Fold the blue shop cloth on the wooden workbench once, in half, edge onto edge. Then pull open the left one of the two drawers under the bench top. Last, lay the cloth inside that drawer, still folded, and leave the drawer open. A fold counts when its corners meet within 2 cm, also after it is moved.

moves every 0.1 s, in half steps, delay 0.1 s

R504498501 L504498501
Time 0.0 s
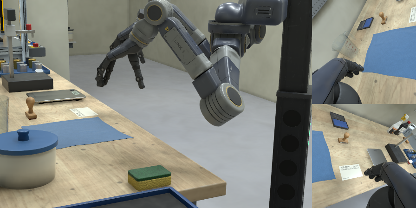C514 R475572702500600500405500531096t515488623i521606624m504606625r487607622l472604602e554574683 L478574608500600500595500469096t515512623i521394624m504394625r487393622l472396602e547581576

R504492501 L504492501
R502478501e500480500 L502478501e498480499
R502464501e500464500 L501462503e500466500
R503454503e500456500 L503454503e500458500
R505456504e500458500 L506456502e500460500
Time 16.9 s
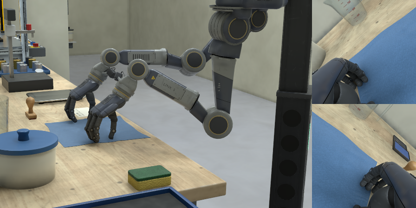C514 R436622684501600500409501458035t515522625i521571625m504571625r488571622l473573609e534575713 L460622631500600500591500542036t515479625i521428625m504428625r487428621l473427609e551611638

Rt500505500m500496500r500495500l500495500 Lt500495500i500504500m500504500r500505500l500505500
R503508503t500505499i500495500m500496500r500495500l500495500 Li500504500m500504500r500505500l500505500
Rt500506499i500495500m500496500r500495500l500495500 Lt500494499i500504500m500504500r500505500l500505500
Ri500495500m500496500r500495500l500495500 L502506501t500494499i500504500m500504500r500505500l500505500
Ri500495500m500496500r500495500l500495500 Li500504500m500504500r500505500l500505500
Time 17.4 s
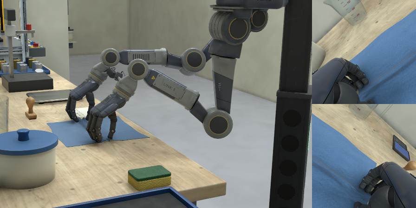C514 R436622684501600500409500458022t515529624i521565625m504565625r488563622l472565609e534575713 L460622631501600500591499542025t515474624i521433625m504434625r487436622l472435609e551611638

Rt500503500i500495500m500496500r500495500l500495500 Lt500496500i500504500m500504500r500505500l500505500
Ri500495500m500496500r500495500l500495500 L504508501i500504500m500504500r500505500l500505500
Rt500503500i500495500m500496500r500494500l500495500 Lt500497500i500504500m500504500r500505500l500505500
Rt500503500i500495500m500496500r500494500l500495500 Lt500496500i500504500m500504500r500505500l500505500
Rt500504500i500495500m500496500r500494500l500495500 Lt500496500i500504500m500504500r500505500l500505500
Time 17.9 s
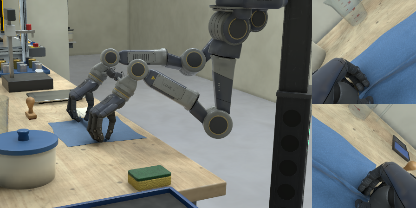C514 R436622684500600500409500458013t515532624i521559625m504560625r488556622l472558609e534575713 L460622631500600500591500542016t515470624i521438625m504440625r487443622l472442609e551611638

Ri500495500m500496500r500494500l500495500 L504508501t500496500i500504500m500504500r500505500l500505500
Rt500504500i500494500m500496500r500494500l500495500 Lt500495500i500504500m500504500r500505500l500505500
Rt500504500i500494499m500496500l500494500 L504510501t500495500i500504500m500504500r500505500l501505500
Rt499504500i500494499m500496500 Lt500494500i500504500m500504500r500505500
Rt499504500i500495499m500496500 Lt500493499i500504500m500504500
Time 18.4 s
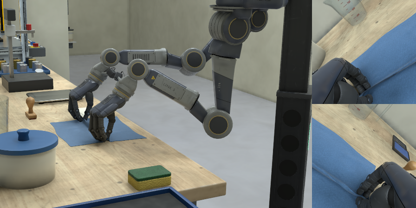C514 R436622684501600500409500458001t515536624i521551625m504554625r487548622l472550610e534575713 L461622631501600500591499542006t515466625i521444625m504445625r487451622l472449609e551611638

Rt500505500m500496500 L502508501t500493499i500504500m500504500l500501500
Rt500506500i500497499m500495500 L501508498t500492499i500504500m500504500
Rt500502500i500498500m500495500 Li500504500m500504500
Rt500511496i499493497m500498498 Lt500498499i500505499m500505500
Rt501520493i498488495m500495497 Lt501493498i500503499m500501499
